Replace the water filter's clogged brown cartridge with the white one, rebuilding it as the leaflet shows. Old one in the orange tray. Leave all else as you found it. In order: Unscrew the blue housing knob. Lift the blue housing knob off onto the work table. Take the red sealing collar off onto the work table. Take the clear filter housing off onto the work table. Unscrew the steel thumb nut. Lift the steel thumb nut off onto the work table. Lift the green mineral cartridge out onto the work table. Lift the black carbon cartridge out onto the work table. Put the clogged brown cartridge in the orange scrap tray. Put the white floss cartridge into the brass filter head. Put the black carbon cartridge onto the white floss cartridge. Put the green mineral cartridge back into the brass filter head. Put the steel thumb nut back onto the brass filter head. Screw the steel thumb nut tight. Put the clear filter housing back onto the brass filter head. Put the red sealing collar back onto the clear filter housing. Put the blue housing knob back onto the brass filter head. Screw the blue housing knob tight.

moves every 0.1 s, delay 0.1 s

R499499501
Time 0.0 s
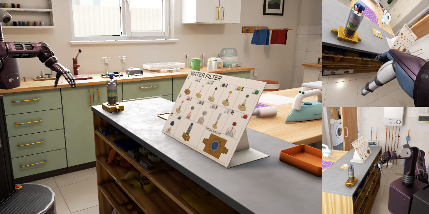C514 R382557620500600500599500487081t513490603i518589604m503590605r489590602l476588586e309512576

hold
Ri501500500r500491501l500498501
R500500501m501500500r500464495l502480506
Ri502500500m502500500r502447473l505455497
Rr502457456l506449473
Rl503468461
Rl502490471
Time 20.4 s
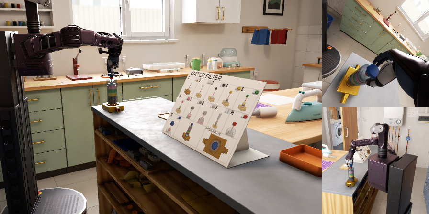C514 R434548659500600499487501599045t513510605i520568605m505568605r492533554l482533548e400495583

R499499502500547500500r500501501l500500501
R499499502500544500500
R498500502500543500500e495492498
R498500501500544500500e502507499
R500500500500550499500
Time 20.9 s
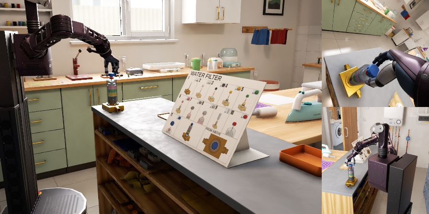C514 R433548659499600499562502579045t513510605i520568605m505568605r492534555l482533549e396489580

R502499501500555499500
R501498503500557499500e519478538
R500499503500558500500e516460554
R500499502499559499500e509447568
R500499501498559499500t500505500i500495500m500495500l500499501e500446578
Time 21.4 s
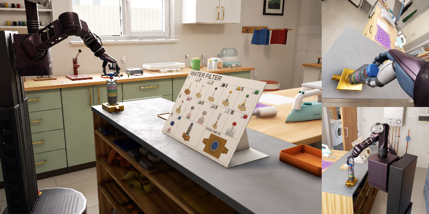C514 R433548660499600501600501495045t513510605i520568605m505568605r492534555l482533549e404476601

R499499500498559500500t500502500i500499500m500499500e491452581
R500499499499558500500t500507499i500497499m500497499r500500499l501500500e491469569
R500498500499550499500t500504500i500494500m500495500r500499500
R500499501499538500500t500504500i500495500e500499531
R499500500500522500500t500503500i500496500m500495500r500500501
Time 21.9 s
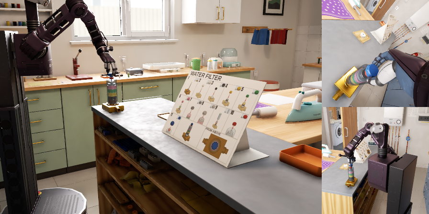C514 R433548659500600500554500416034t513516604i520563605m505563605r492534555l483533550e402463630

R499499501500507500500t500502500i500499500m500499500
R499499501500490500500t502509499i499496500m500497499r500501499l500500499
R499500501500475500500t502515497i499493499m500495498r500500497l500500498
R499500500500460500500t502516496i499492498m500493497e493492478
R499499500500450500500t501517496i499490498m500492498r500500498l500500498
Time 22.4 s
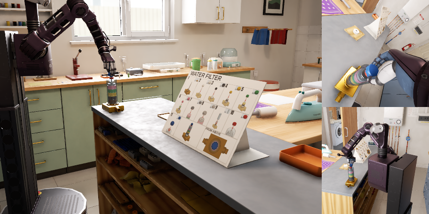C514 R433548659500600500562500422030t513518604i520561606m505560605r492534554l482533548e400461627

R499499501500444500500r500500498l500500498e498507447
R499500501501442500500r500500498e503528428
R499500502501443501500t500513497i499491498m500493498r500500498l500500498e504547419
R499499502501443500500t500515497i499490498m500492498r500500498e498555424
R499500502500444500500t500516496r500500498l500501498e492552437
